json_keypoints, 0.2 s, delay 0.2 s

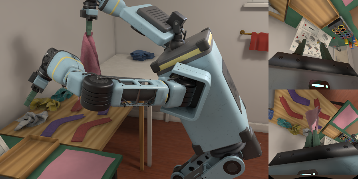R 592 -69 1273, 10 10 -99, -70 71 0, 3. L 664 370 1068, 54 29 -79, -46 89 1, 48. Base. Camera -48 1196 1489, 28 -89 -36, -96 -29 -2
{"right": {"points": [580.6, -81.2, 1392.3, 600.4, -77.5, 1273.5, 584.2, -61.2, 1273.5]}, "left": {"points": [599.1, 335.0, 1163.0, 648.1, 400.2, 1068.5, 679.4, 339.4, 1067.5]}, "base": [0.0, 0.0, 0.000]}

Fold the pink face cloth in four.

{"right": {"points": [581.4, -81.1, 1392.1, 600.9, -77.1, 1273.2, 585.1, -61.2, 1273.3]}, "left": {"points": [599.6, 335.0, 1162.3, 648.5, 400.2, 1067.8, 679.8, 339.4, 1066.9]}, "base": [-0.6, -30.7, 0.000]}
